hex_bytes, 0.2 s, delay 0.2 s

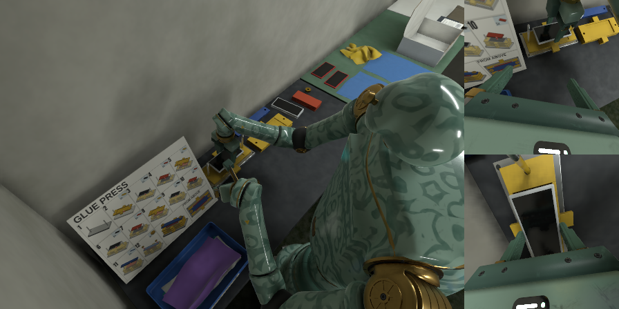R -27 932 694, 0 100 0, 73 0 -68, 69. L 4 810 481, -15 78 60, 97 -1 26, 110. Base. Camera 992, 0 80 60, 100 0 0

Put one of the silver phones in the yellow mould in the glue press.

8078038158008008008D1800800800800800800000800800800
